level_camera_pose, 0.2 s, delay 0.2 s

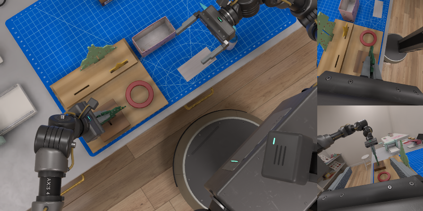R 91 1149 324, -78 7 -62, -61 15 78, 110. L -179 1241 125, 43 86 29, 56 0 -83, 4. Base. Camera 1415, -1 99 12, 100 1 0
R523787331422507438439515578110 L455810281543586529556500417004 B500500500

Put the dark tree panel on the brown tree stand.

L455812281543586529555500417000
